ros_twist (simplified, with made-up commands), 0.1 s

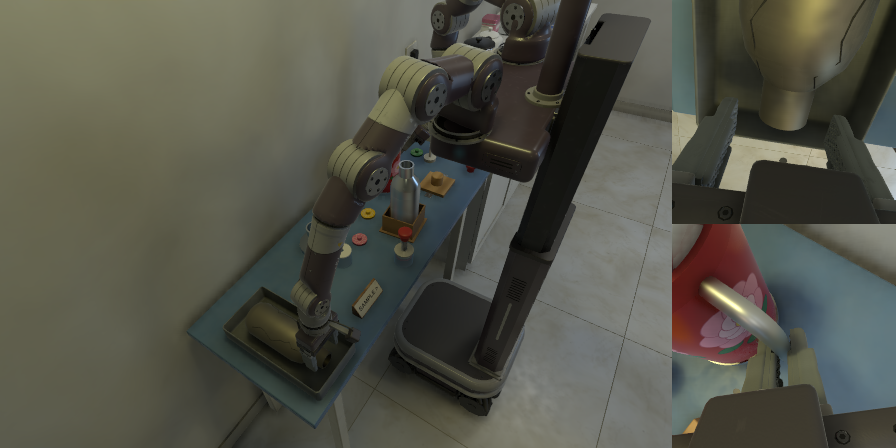R 395 -174 98, 50 49 -71, 70 -71 1, 11. L 167 606 85, 0 0 -100, 0 -100 0, 70. Base. Camera -188 934 982, 45 -55 -71, -82 -57 -8

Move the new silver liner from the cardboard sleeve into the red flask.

right_twist: {linear: {x: 0.025, y: -0.002, z: -0.002}, angular: {x: 0.00, y: 0.00, z: 0.00}}
right_gripper: {position: 0.000}
left_twist: {linear: {x: 0.006, y: 0.001, z: -0.002}, angular: {x: 0.00, y: 0.00, z: 0.00}}
left_gripper: {position: 0.070}
cmd_vel: {linear: {x: -0.024, y: 0.000}, angular: {z: 0.00}}
